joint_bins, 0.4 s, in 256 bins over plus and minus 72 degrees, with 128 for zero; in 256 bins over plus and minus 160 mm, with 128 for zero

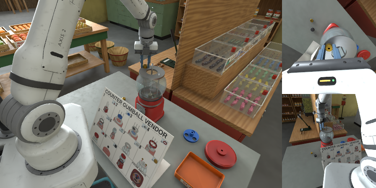R joints -32 30 98 0 52 -33, 522 291 332, 0 0 -100, 91 -42 0, 23. Torso joints 599. Base. Camera 191 -361 722, 34 70 -63, 91 -42 2

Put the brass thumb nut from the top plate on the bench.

128 128 127 127 129 38 1 128 128 128 128
